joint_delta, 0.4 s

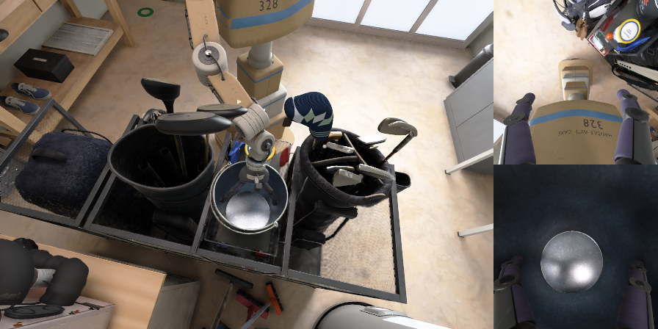R joints 76 29 -81 38 -56 -33 -150, 604 -462 875, 40 -36 -84, -55 -83 10, 126, tips 0 -86 139, 0 92 138. L joints 168 -14 -128 77 -21 84 -57, 283 -11 1276, 0 0 -100, 0 -100 0, 126, tips 0 75 146, 0 -74 147. Torso joints 529. Camera 771 -607 1612, -36 26 -90, 54 84 3

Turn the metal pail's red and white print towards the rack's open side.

R511536469513521598362500t500480485i500508492 L500501499500500500499500
